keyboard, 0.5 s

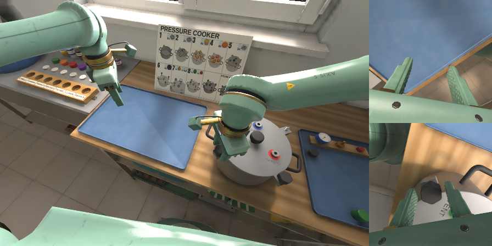R 106 395 188, -1 100 0, -21 0 98, 45. L -222 343 362, 1 100 1, 31 1 -95, 56. Base. Head 8 54. Camera 1317, 0 81 59, 100 0 0

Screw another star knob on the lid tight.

R> q37 j1
